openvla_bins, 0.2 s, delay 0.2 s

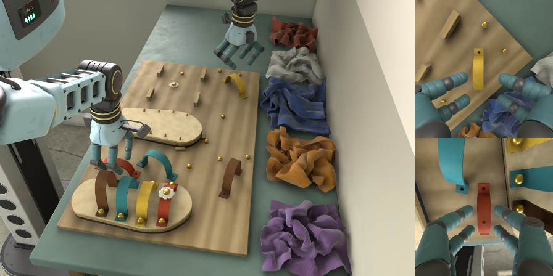R -209 51 829, -4 72 69, -25 66 -71, 30, tips 19 -23 131, 19 23 131, -19 24 131, -19 -24 131. L 89 -214 1069, -4 73 69, 85 -33 40, 38, tips 19 26 111, 19 -28 114, -19 -27 112, -19 28 114. Base. Camera 663, 4 -72 -69

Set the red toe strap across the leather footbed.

128 128 128 128 128 128 32 128 137 128 128 119 128 128 118 128 128 137 128 128 128 128 128 128 128 71 128 128 127 128 130 126 128 130 127 128 126 126 128 128 128
